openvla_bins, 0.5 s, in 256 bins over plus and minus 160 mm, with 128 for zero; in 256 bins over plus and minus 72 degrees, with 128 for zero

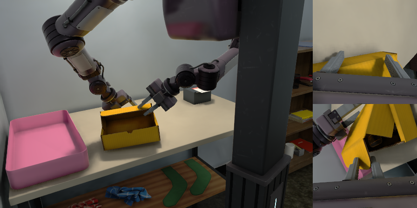R -47 19 951, -70 56 44, 65 76 7, 25. L -122 51 1122, 54 62 57, 83 -52 -23, 92. Base. Camera 500, -5 -94 -33

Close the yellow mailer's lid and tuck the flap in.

130 130 126 132 123 138 47 128 128 128 128 128 128 212 128 128 128
